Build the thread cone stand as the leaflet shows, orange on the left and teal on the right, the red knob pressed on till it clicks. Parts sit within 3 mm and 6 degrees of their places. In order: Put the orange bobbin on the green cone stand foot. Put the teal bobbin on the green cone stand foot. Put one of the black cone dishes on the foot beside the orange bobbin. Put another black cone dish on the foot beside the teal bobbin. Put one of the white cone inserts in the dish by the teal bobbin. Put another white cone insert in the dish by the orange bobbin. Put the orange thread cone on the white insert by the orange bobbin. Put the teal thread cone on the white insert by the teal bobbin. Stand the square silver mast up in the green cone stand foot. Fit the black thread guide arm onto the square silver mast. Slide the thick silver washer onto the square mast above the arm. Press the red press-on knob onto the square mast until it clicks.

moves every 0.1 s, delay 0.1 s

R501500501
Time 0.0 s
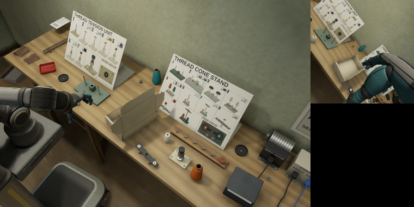C551 R428689394500600500548500588081t513490603i518589604m503590605e344658385

R501502501
R501509501e500509500
R501518501e500518500
R500527501e499525500
R500530501e499526499
R500529501e499525499
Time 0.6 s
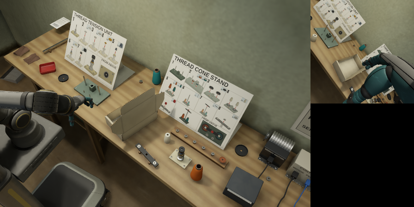C551 R428695394500600500548500588081t513490603i518589604m503590605e344663385

R501526501e500525500
R501523501e501525501
R501518501e502525501
hold
hold
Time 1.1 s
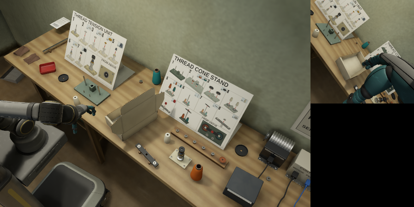C551 R428707394500600500548500588081t513490603i518589604m503590605e344675385

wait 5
Ri501500500
Rm501500500
Ri502500500m502500500
hold
hold
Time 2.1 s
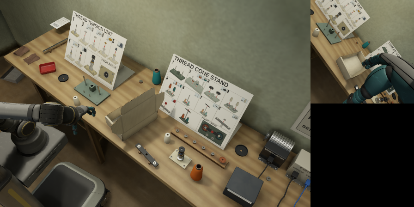C551 R428707394500600500548500588081t513490603i520589604m505590605e344676385

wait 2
R501500503i500499500
R501502510t500506501i500491501m500494500
R502505519t500511501i500486501m500488500
R503509531t500512501i500487501m500488500
R504512541499500500500t500512500i500488500m500488500
R505515550t500511500i500489500m500488500
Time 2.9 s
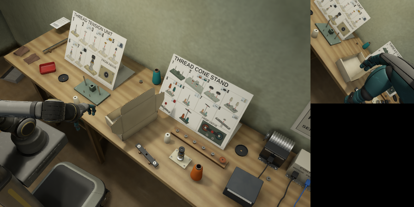C551 R429709399500600500548500588065t513499605i520576606m505579605e343676386

R505517555499500499500t500512500i500490500m500488500
R505517557t500510500i500495500m500493500
R505517557t500504500i500497500m500495500
R505517558t500503500m500497500
R505517558i500497499
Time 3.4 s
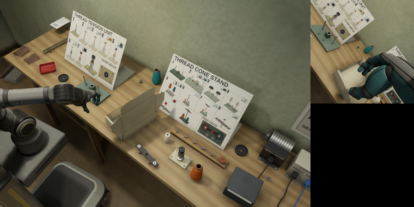C551 R431716422501600499548501588038t513514605i520564606m505565605e343674389

R505517555500500499500t501511498i500493499m500494499
R504515550t500501500i501500500m500499500
R503512541i500502500
R503509530
R502505518
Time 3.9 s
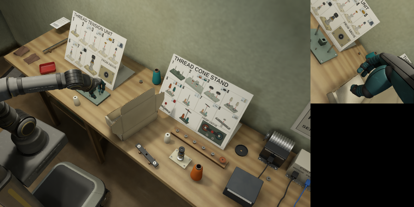C551 R432723445501600498548501588031t513518604i520561605m505561605e348672396

R501502508500499500500
hold
R501500500
hold
B501500499
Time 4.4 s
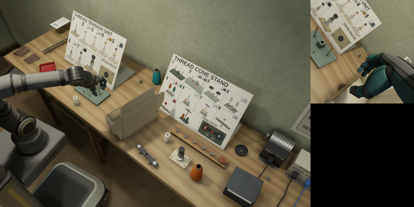C551 R432724450501600498547501588033t513516605i520562605m505562605e349671398

B505499489
B513498471
B521497455
B525497447
B524497449
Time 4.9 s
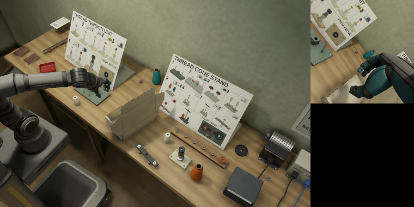C551 R439724447501600498553501585033t513516605i520562605m505562605e352671401

B518498460
B509499479
hold
hold
hold
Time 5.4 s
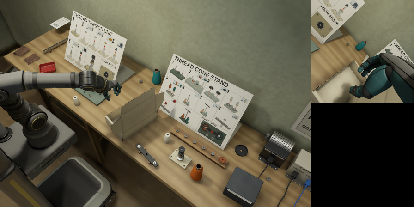C551 R448724442501600498562501578033t513516605i520562605m505562605e357671406

hold
R504504508
R508509517500499500500
R514517530
R518522539500498500500
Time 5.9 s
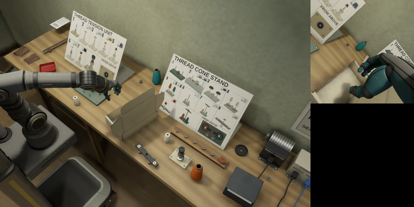C551 R449725444501600498562501578033t513516605i520562605m505562605e358671408

R521526547500498500500
R523529551500498499500
R524530553500498499500
R524531554500497499500
R524531554
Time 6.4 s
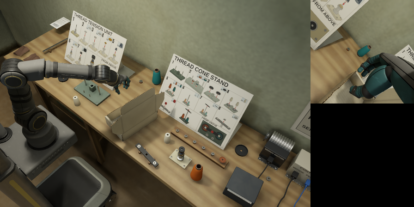C551 R457737464501600498560501580033t513516605i520562605m505562605e370671424

R524531554501497499500
R524531554501497499500
R523531554501495499500
R520532555501493500500
R518532555502492500500
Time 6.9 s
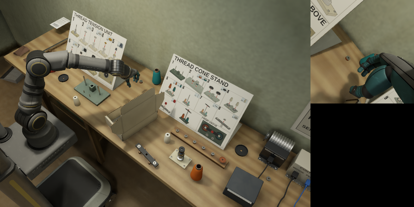C551 R467750488501600498555501583033t513516605i520562605m505562605e384679444

R516531553502491501500
R514528548502491501500
R511523539502491501500
R508517529502493500500
R505509517
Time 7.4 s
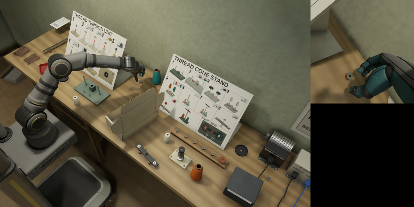C551 R474764510500600499544501590033t513516605i520562605m505562605e396694456

hold
hold
hold
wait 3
R501499499
hold
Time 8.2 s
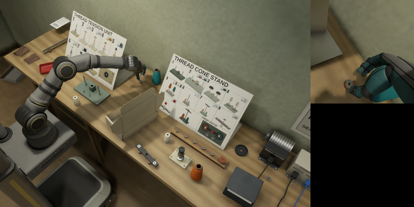C551 R475766515500600500541500591033t513516605i520562605m505562605e399698458

hold
hold
hold
R501504500
R500509500
R500514499499500500500
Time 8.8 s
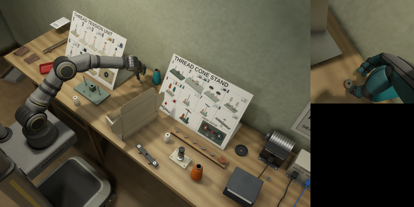C551 R475766515500600500541500591033t513516605i520562605m505562605e399698458

R500516499
R500517499
R500516499
R500512500
R500507500t500503500i500498500m500497500e500504504
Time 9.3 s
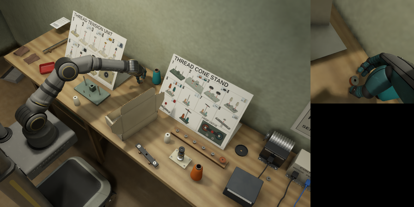C551 R475773514500600499541501591033t513516605i520562605m505562605e400700458

R500504500t500506500i500496500m500495500
R500503500m500495500
Rt500505500i500496500m500495500
Rt500505500i500496500m500495500
Rt500505500m500495500
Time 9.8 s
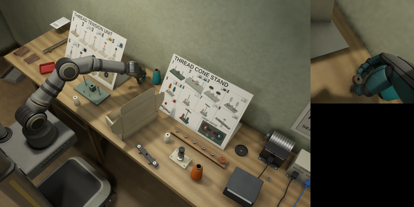C551 R475775514500600500541500591024t513521605i520558605m505557605e400701459

Rt500506500i500496501m500495500
Rt500506500i500496501m500495500
Rt500507499i500495500m500495500
Rt500503499i500493499m500499499
Rt500507498i500496499m500498499
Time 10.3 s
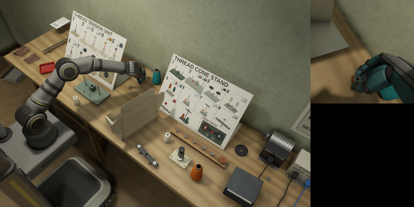C551 R475775514500600499541501591014t513525605i520553606m505550606e400701459

Rt500511497i499495498m500497498
R500501500t501512496m500496498
R500497500t501511497
R500492499t502511497
R500485495
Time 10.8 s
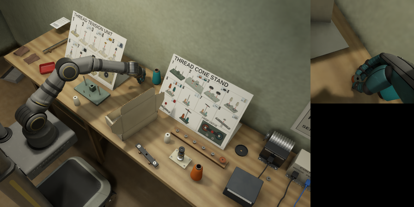C551 R475775515500600499541501591012t512526605i520552606m505550605e400701459

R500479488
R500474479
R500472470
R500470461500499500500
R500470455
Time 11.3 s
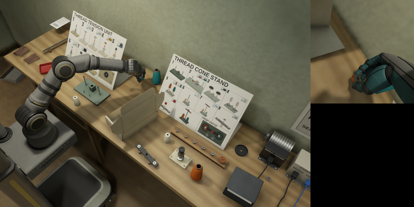C551 R475766508500600500541500591012t513526605i520553606m505550605e398695456

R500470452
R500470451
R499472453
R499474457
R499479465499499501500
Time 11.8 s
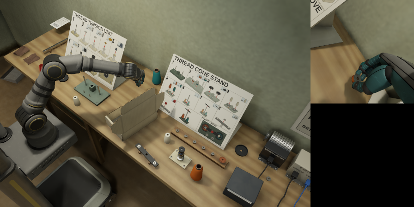C551 R475753488501600500540500592012t513526605i520553606m505550605e394685445

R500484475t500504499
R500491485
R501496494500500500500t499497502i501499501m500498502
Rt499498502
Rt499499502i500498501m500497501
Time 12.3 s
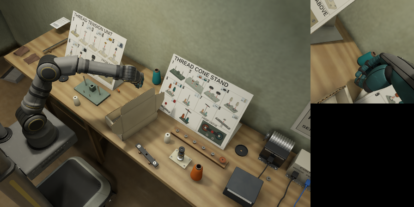C551 R475747477500600499539501592000t514535603i520548604m505546604e392682441

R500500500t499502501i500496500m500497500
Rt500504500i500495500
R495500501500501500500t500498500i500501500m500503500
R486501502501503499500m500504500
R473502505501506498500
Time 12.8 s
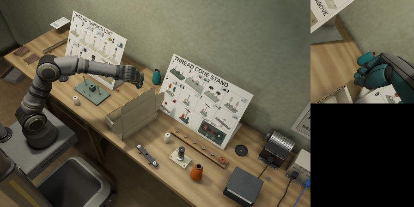C551 R475747477500600499539500592000t513535605i520544606m505544605e392681441

R460503507502510496500
R452500511501513497500
R448495514501515498500
R451488518501517500500
R457482521501518502500
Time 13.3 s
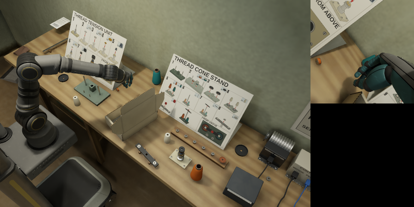C551 R458747481505600501553497585002t513532605i520547605m505547605e376673432

R466483522501520504500
R475492521500521504500
R482510518500522504500
R487530514500522502500
R489545510499522502500
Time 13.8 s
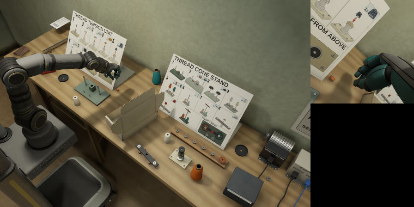C551 R443743489501600501576499565002t513532605i520547605m505547605e366670424

R491551508499521501500
R493547506500518500500
R495538505500514500500
R497526503500509500500
R499513501500505500500
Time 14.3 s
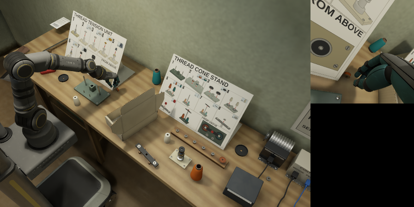C551 R438763493500600500592500540002t513532605i520547605m505547605e369672434

hold
hold
hold
R501505500
R502511501
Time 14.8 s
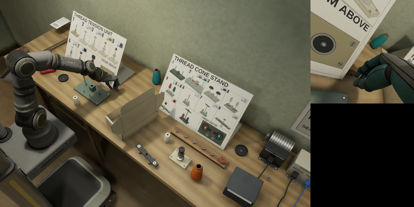C551 R438766493500600500593500536002t513532605i520547605m505547605e369673437

R502515501
R502515501
R501511500
R502507500
R503504501
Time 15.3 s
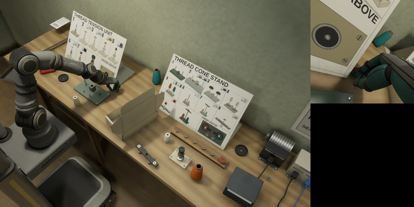C551 R438772493500600500593500536002t513532605i520547605m505547605e370674441

R504501503
R505500504
R506500504
R507500504
R507500505
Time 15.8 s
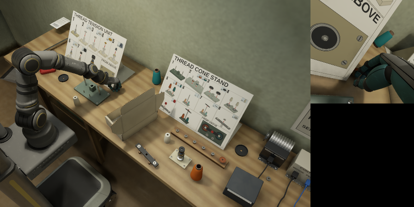C551 R440772495500600500593500536002t513532605i520547605m505547605e371675443

R507499504
R507499505
R506499504
R505497503
R503492502
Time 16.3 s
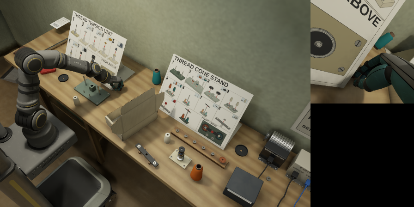C551 R443772497500600500593500536002t513532605i520547605m505547605e373676445

R502485500
R501481500
R501481500
R501487500
hold
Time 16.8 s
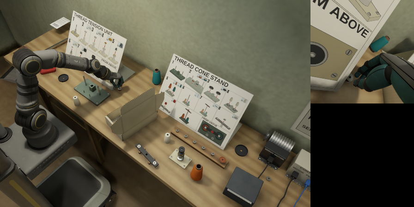C551 R444766497500600500593500536002t513532605i520547605m505547605e373675441

R500498500
hold
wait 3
R500501500
hold
hold
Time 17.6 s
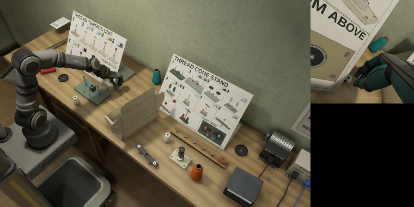C551 R443765497500600500593500536002t513532605i520547605m505547605e373674440

hold
R501500501500498500500t500498500i500502500m500502500
R502500502500495500500t500492500i500508500m500508500
R504501503500492500500t500487500i500513500m500513500
R505501504500489500500t500487500i500513500m500513500
R505502504500487500500i500509500
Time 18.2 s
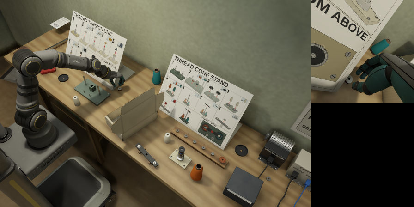C551 R444765498500600500591500542021t513523605i520556605m505556605e374674440

R505502505501486500500
R505502504501488500500t500498500
R504501504501491500500
R502500502500495500500
R501500501
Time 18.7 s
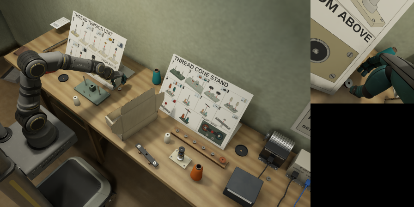C551 R446766500500600500582500557033t512517605i520563605m505562605e378675438

hold
hold
R500504500
R500509500
R500514499500499500500
R500516499
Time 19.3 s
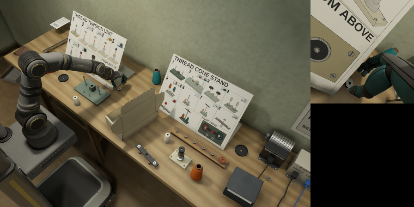C551 R446767500500600500581500558033t512516605i520563605m505562605e379675439

R500517499
R500515500
R500511500
R501508500t500504500i500497500m500497500
R501505500t500506500i500495500m500495500
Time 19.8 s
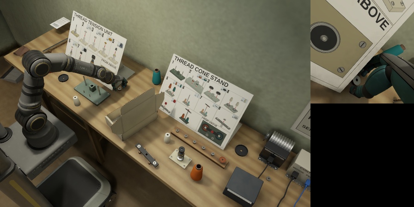C551 R446774500500600500581500559033t512516605i520563605m505562605e381677442

Rt500506500i500495500m500495500
R500501500t500506500i500494500m500495500
Rt500506500i500494500m500495500
Rt500506500i500494500m500495500
Rt500507500i500494500m500494500
